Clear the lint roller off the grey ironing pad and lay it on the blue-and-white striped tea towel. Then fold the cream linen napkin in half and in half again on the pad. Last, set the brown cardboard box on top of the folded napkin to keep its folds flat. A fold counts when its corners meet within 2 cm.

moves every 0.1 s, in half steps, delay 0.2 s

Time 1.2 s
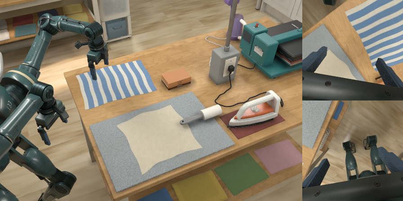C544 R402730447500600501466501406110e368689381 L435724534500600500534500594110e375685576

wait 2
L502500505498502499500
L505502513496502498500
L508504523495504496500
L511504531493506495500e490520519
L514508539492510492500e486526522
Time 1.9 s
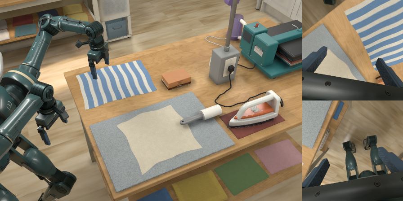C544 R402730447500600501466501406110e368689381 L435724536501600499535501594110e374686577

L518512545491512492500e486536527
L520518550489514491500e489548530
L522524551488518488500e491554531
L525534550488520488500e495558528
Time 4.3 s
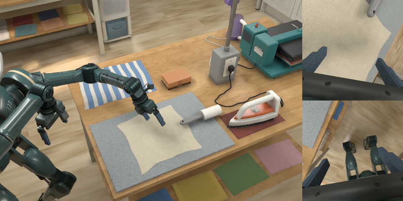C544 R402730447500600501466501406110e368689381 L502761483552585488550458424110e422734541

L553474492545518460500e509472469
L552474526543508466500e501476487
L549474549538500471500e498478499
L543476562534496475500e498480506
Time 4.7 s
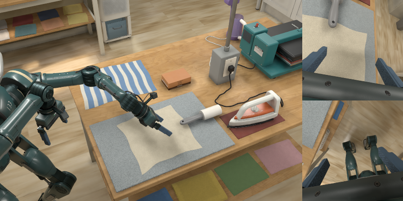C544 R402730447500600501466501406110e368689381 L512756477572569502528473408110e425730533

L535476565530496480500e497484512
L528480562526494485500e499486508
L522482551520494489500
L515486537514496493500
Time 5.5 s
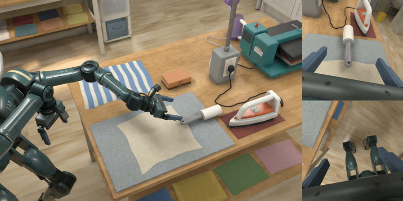C544 R402730447500600501466501406110e368689381 L524748497584547526530500405110e424724535

hold
L500500500500500500460
L507516503
L517540507500502500500
L528562512500506500500
L534576512500508500500
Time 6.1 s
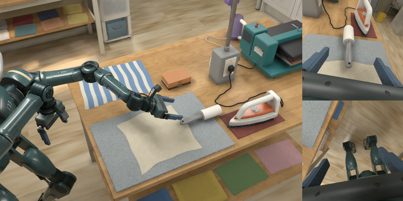C544 R402730447500600501466501406110e368689381 L525750497584547526530500405097e424724535

L538578514502508501500
L540576513500506500500
L540564513500504500500
L540550513
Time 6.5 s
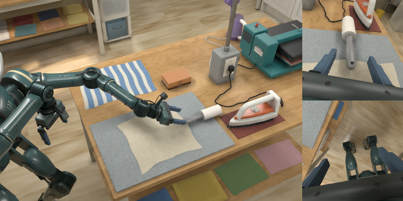C544 R402730447500600501466501406110e368689381 L533766500585547522525500403070e425732532

L539536510
L534528508
L522516505
L510506502501500498500
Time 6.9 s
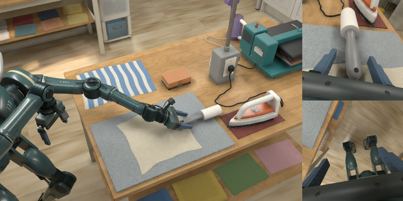C544 R402730447500600501466501406110e368689381 L542777503585548521524500403070e425739518

hold
hold
L500500500500500500460
L500500500500500500460
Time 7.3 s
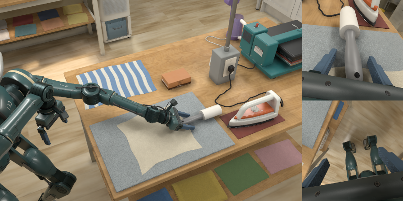C544 R402730447500600501466501406110e368689381 L543778503586547521524500403070e425741514

L500500500500500500460
L500500500500500500460
L500500500500500500460
L500500500500500500462
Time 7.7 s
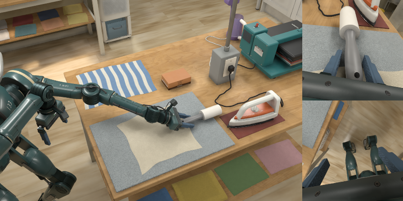C544 R402730447500600501466501406110e368689381 L543778503586547521524500403042e425741514

hold
hold
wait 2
L487476501
L472452504
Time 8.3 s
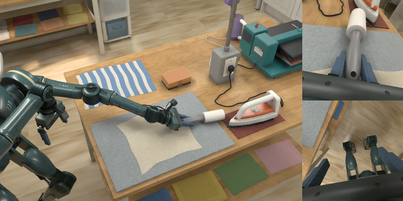C544 R402730447500600501466501406110e368689381 L543778503586547521524500403030e425741514

L457428510e496446601
L445420512e492444596
L432426523e480458603
L422444541497498501500e472472603
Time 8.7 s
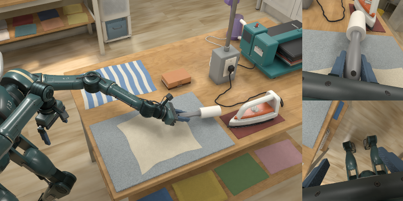C544 R402730447500600501466501406110e368688381 L536767504586547521524500403030e425734528

L418464556e463480604
L414486566500496500500e453490602
L414498570
L413500572500496500500
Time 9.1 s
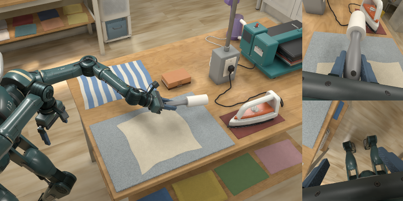C544 R402730447500600501466501406110e368689381 L517757514585547522525500403030e417727555

L413500572500496500500
L414500570500496500500
L416500571500496500500
L413500572500496500500
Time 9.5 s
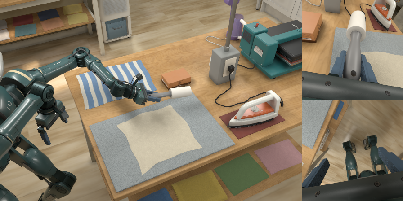C544 R402730447500600501466501406110e368689381 L501758527585547524527500404030e407728569

L413500572
L414500570500496500500
L414500570
L414500570501496498500
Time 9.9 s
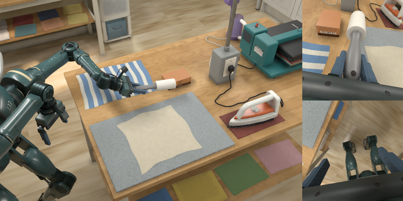C544 R402730447500600501466501406110e368689381 L483758542584547525529500404030e390729583

L413498572501496498500
L415498573500496500500e380512527
L416502571500496500500e374514521
L414506570e371516506
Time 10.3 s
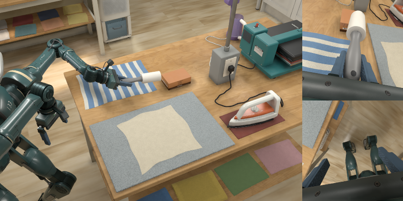C544 R402730447500600501466501406110e368689381 L465758557584547528531500405030e368730593

L424524561500496500500
L438550550
L461570531
L481576514e480514496
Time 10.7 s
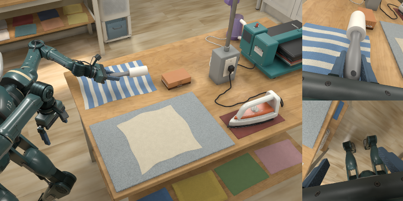C544 R402730447500600501466501406110e368689381 L447764572583547530534500406030e337733595

L496568505
L500556500
L499536497
hold
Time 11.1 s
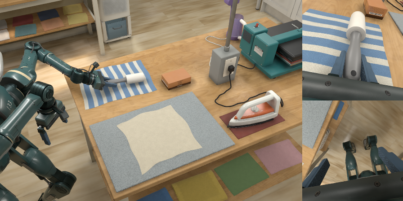C544 R402730447500600501466501406110e368688381 L445778574583547530534500406030e336735594

L500504500
hold
L502502501499500502535
hold
